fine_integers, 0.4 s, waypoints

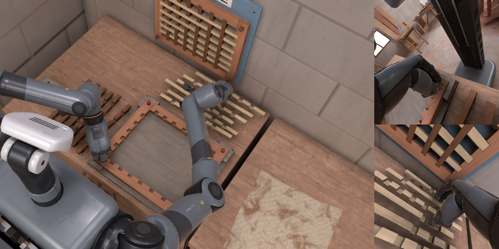R 736 -43 916, 6 0 -100, 100 2 6, 50, tips 17 13 123, 27 80 124, 6 80 125, -13 40 66. L 304 143 930, 0 -1 -100, 55 83 -1, 2, tips 17 -37 122, 24 -56 124, 6 -56 125, -14 -43 56. Base. Camera -75 -387 2264, 43 24 -87, 59 -81 7
73595,-4276,91599,21706,22133,620,5003,1667,1323,12344,2654,7962,12443,560,7990,12466,-1312,4033,6646,30352,14313,92984,9048,30082,-171,232,1674,-3694,12234,2426,-5555,12433,560,-5596,12474,-1358,-4298,5625,0,0,0

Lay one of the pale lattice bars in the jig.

73618,-4222,91428,21719,22133,590,3229,1668,2391,12345,2551,6935,12444,560,6912,12466,-1328,4019,6593,30496,14398,92094,9050,30089,-36,0,2183,-6851,10703,2232,-3614,11532,560,-3476,11138,-1342,-4254,5663,4,0,-2
